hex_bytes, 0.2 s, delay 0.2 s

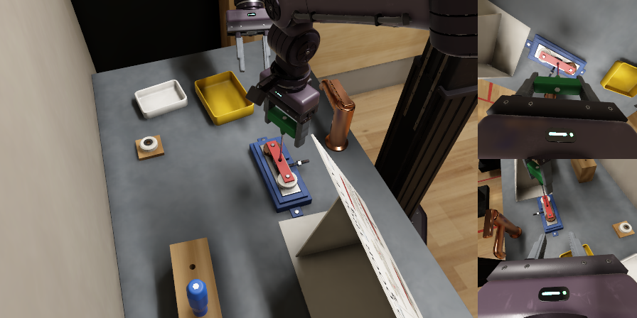R 24 606 758, 6 66 -75, -100 0 -9, 45. L 80 618 574, 0 100 0, -64 0 77, 76. Base. Camera 774, -1 78 63, 100 2 0

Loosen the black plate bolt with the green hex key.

8008008008008008009868017FB8007FE7FFD5166B800800800
